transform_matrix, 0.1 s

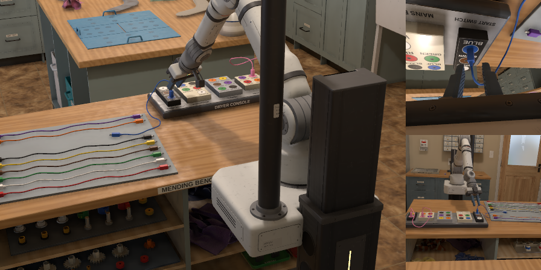R 773 109 112, 62 21 -76, -31 95 0, 26. Base. Camera -1238 728 937, 85 -30 -44, -35 -94 -2
matrix: -0.720 -0.313 0.620 0.773 -0.234 0.950 0.208 0.109 -0.653 0.005 -0.757 0.112; gripper: 0.026
base: 0.000 0.000 0.000

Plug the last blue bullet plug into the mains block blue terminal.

matrix: -0.751 -0.271 0.602 0.767 -0.208 0.963 0.174 0.110 -0.627 0.005 -0.779 0.124
